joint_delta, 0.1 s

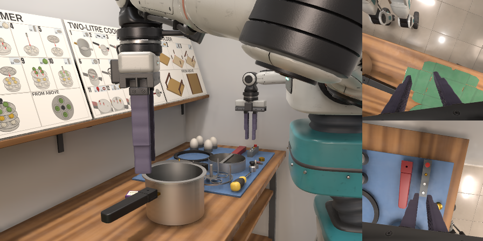R joints 104 108 -106 92 86 -87 -93, 263 -637 99, 0 0 -100, -98 21 0, 19. L joints 113 70 -92 114 -74 104 -119, 380 330 269, 0 0 -100, -26 97 0, 55. Torso joints 374. Base. Camera 194 789 412, 26 -95 -16, -97 -26 -3

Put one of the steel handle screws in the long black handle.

R494499487500501518502500 B500500500
